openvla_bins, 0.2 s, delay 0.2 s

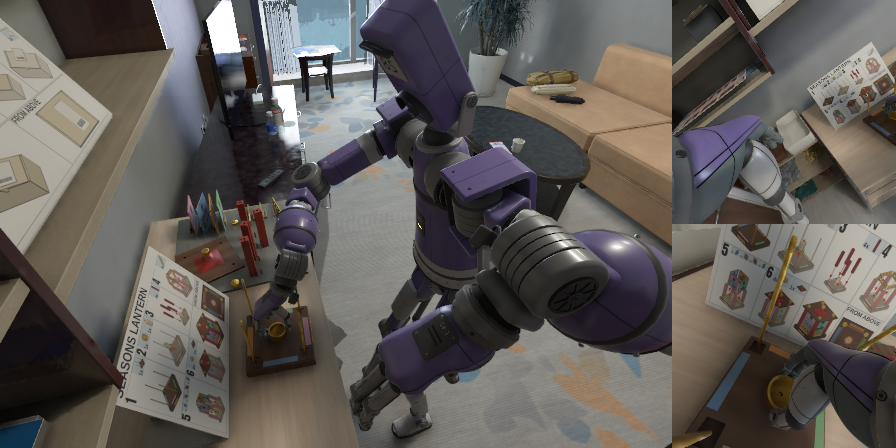R -160 292 982, 25 81 53, -97 24 9, 41, tips 14 19 124, 24 75 125, 6 75 125, -10 42 56. L 85 196 433, 4 77 63, 97 -17 15, 96, tips 15 12 123, 21 -106 124, 4 -106 125, -13 -107 122. Base. Camera 893, -4 -77 -63

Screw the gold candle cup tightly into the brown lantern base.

128 128 128 131 169 160 69 129 129 128 128 128 128 128 128 128 127 129 128 128 128 128 128 128 128 255 128 128 128 128 128 128 128 128 128 128 128 128 128 128 128
